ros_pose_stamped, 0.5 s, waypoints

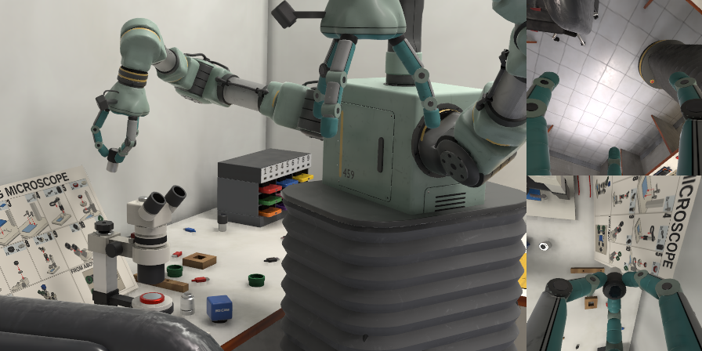R 414 -439 318, 18 -17 -97, 8 -98 19, 23, tips 0 -19 146, 17 10 146, -18 10 146. L 426 419 506, -1 0 -100, 0 -100 0, 142, tips 0 82 147, 71 -41 147, -71 -41 147. Base. Camera 998 1191 638, -49 -85 -21, -87 50 2
right_pose: {position: {x: 0.4145, y: -0.4389, z: 0.3185}, orientation: {x: 0.991, y: 0.049, z: 0.085, w: 0.092}}
right_gripper: {position: 0.0234}
right_thumb: {thumb_x: 0.0000, thumb_y: -0.0190, thumb_z: 0.1462}
right_index: {index_x: 0.0170, index_y: 0.0101, index_z: 0.1456}
right_middle: {middle_x: -0.0176, middle_y: 0.0102, middle_z: 0.1461}
left_pose: {position: {x: 0.4263, y: 0.4190, z: 0.5061}, orientation: {x: -1.000, y: 0.000, z: 0.005, w: 0.002}}
left_gripper: {position: 0.1421}
left_thumb: {thumb_x: 0.0000, thumb_y: 0.0820, thumb_z: 0.1466}
left_index: {index_x: 0.0711, index_y: -0.0411, index_z: 0.1465}
left_middle: {middle_x: -0.0711, middle_y: -0.0410, middle_z: 0.1465}
base: {forward: 0.0000, left: 0.0000, turn_left: 0.000}

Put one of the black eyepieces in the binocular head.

right_pose: {position: {x: 0.4402, y: -0.2354, z: 0.3736}, orientation: {x: 0.922, y: 0.310, z: 0.105, w: 0.207}}
right_gripper: {position: 0.0089}
right_thumb: {thumb_x: 0.0000, thumb_y: -0.0082, thumb_z: 0.1414}
right_index: {index_x: 0.0057, index_y: 0.0033, index_z: 0.1400}
right_middle: {middle_x: -0.0052, middle_y: 0.0008, middle_z: 0.1391}
left_pose: {position: {x: 0.4264, y: 0.4199, z: 0.5056}, orientation: {x: -1.000, y: 0.000, z: 0.005, w: 0.002}}
